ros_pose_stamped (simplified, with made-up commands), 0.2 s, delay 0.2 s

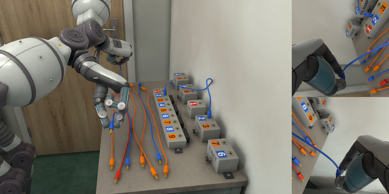R 545 -463 1007, -11 -71 -70, 97 -22 7, 0, tips 19 43 153, 24 70 155, 9 56 79. L 603 0 1007, -6 72 -69, -99 -15 -6, 0, tips 20 -44 153, 25 -70 155, 9 -56 78. Camera 537 -1015 1372, 16 87 -47, 98 -19 -2
right_pose: {position: {x: 0.5448, y: -0.4628, z: 1.0073}, orientation: {x: 0.727, y: 0.565, z: -0.284, w: 0.267}}
right_gripper: {position: 0.0000}
right_thumb: {thumb_x: 0.0194, thumb_y: 0.0430, thumb_z: 0.1532}
right_index: {index_x: 0.0243, index_y: 0.0699, index_z: 0.1550}
right_middle: {middle_x: 0.0089, middle_y: 0.0558, middle_z: 0.0791}
left_pose: {position: {x: 0.6028, y: -0.0001, z: 1.0073}, orientation: {x: -0.704, y: 0.592, z: 0.278, w: 0.277}}
left_gripper: {position: 0.0000}
left_thumb: {thumb_x: 0.0201, thumb_y: -0.0443, thumb_z: 0.1530}
left_index: {index_x: 0.0250, index_y: -0.0703, index_z: 0.1554}
left_middle: {middle_x: 0.0089, middle_y: -0.0559, middle_z: 0.0784}

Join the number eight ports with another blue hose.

right_pose: {position: {x: 0.5851, y: -0.4456, z: 1.0426}, orientation: {x: 0.788, y: 0.556, z: -0.200, w: 0.176}}
right_gripper: {position: 0.0006}
right_thumb: {thumb_x: 0.0221, thumb_y: 0.0513, thumb_z: 0.1513}
right_index: {index_x: 0.0255, index_y: 0.0624, index_z: 0.1526}
right_middle: {middle_x: 0.0089, middle_y: 0.0558, middle_z: 0.0781}
left_pose: {position: {x: 0.6586, y: -0.0130, z: 1.0422}, orientation: {x: -0.793, y: 0.548, z: 0.203, w: 0.171}}
left_thumb: {thumb_x: 0.0227, thumb_y: -0.0596, thumb_z: 0.1481}
left_index: {index_x: 0.0273, index_y: -0.0541, index_z: 0.1495}
left_middle: {middle_x: 0.0089, middle_y: -0.0560, middle_z: 0.0783}
